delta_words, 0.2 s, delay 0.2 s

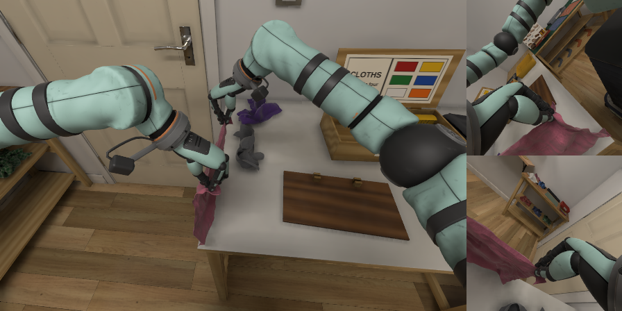R -27 329 430, 0 100 0, -95 0 31, 0, tips 12 34 105, 18 42 106, 2 40 105. L -44 331 237, 0 100 0, -100 0 5, 0, tips 11 -33 105, 18 -40 105, 4 -41 106. Base. Head 5 38. Camera 564, -1 73 68, 100 1 0

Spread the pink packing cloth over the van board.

R right 37 down 28 near 3 tipaway 0t504528485i497479489m502493496 L right 37 down 28 near 2 tipaway 0t505469485i497517490m500511494 B500500500
